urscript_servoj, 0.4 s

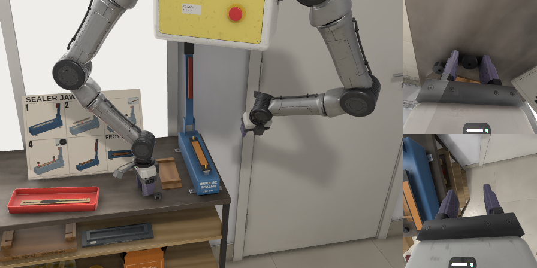R joints 13 32 -78 99 -12 -49 -118, 313 -78 154, 51 27 -82, 46 -89 0, 52. L joints -9 38 -76 84 1 -45 30, 43 238 15, 0 0 -100, 75 66 0, 44. Torso joints 692. Base. Camera -1198 -265 979, 85 21 -49, 26 -97 3
servoj([0.2344, 0.5565, -1.3646, 1.7287, -0.2069, -0.8636, -2.0654]) # right
rq_move(114) # right
servoj([-0.1494, 0.6695, -1.3204, 1.4709, 0.0161, -0.7880, 0.5189]) # left
rq_move(136) # left
set_torso([0.692])
set_base([0.000, 0.000, 0.0000])

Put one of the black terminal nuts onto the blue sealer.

servoj([0.2349, 0.5554, -1.3646, 1.7294, -0.2075, -0.8666, -2.0659]) # right
rq_move(212) # left
set_base([0.000, 0.000, -0.0001])
